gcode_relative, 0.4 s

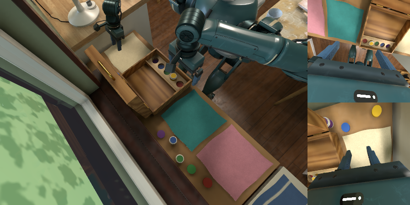R 470 -320 156, 25 0 -97, 2 -100 1, 46. L 397 128 330, 0 0 -100, 0 -100 0, 110. Base. Camera 635 324 829, -14 -33 -93, -77 63 -10

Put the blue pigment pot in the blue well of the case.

T1 G91 G1 X-0.1 Y-0.5 Z0.0
T2 G91 G1 X8.1 Y9.4 Z-13.7 A0.0 B-1.0 C0.0 S70.0
